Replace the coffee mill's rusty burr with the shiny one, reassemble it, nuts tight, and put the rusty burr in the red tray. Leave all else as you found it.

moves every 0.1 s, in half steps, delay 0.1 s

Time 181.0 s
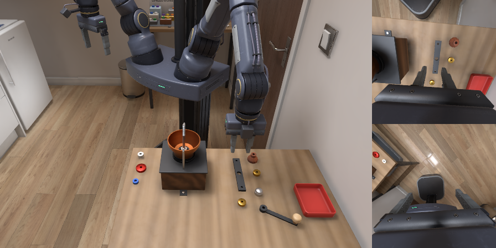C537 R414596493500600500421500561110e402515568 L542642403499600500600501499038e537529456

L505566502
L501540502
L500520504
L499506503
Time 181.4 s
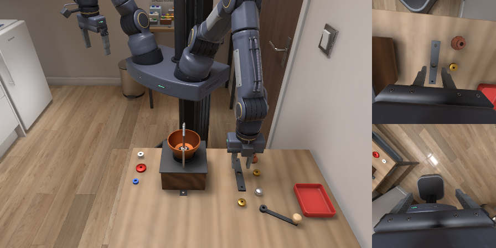C537 R414596493500600500421500561110e402515568 L545661403500600500600500499038e538538447

hold
hold
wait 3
L499496503
hold
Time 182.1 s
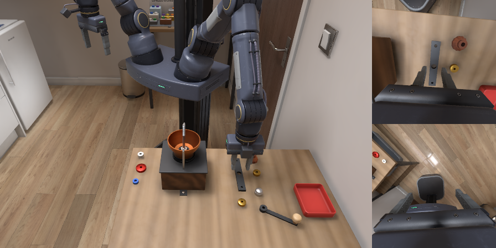C537 R414596494500600500421500561110e402515568 L545662403500600500600500499038e538539447

hold
hold
L499516503
L499532503
L499538503
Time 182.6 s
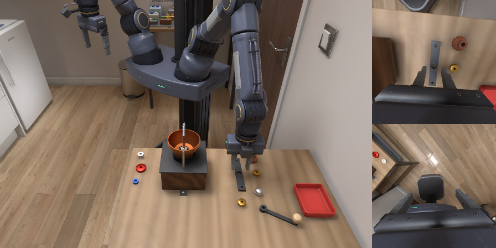C537 R414596494500600500421500561110e402515568 L545663403500600500600500499038e538539447

L500528500
L499514503
hold
L499498503
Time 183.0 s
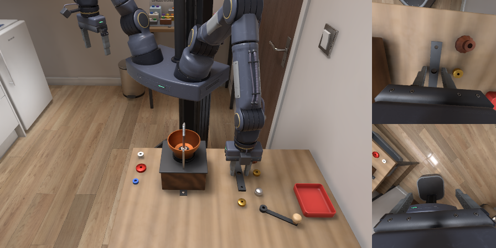C537 R414596493500600500421500561110e402515568 L545669403500600500600500499038e538544443

L501498502499500498478
hold
hold
hold
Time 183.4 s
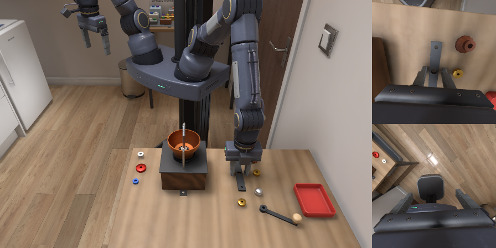C537 R414596494500600500421500561110e402515568 L545669403500600500600500499038e538544443

hold
hold
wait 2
L499482503
L498460501
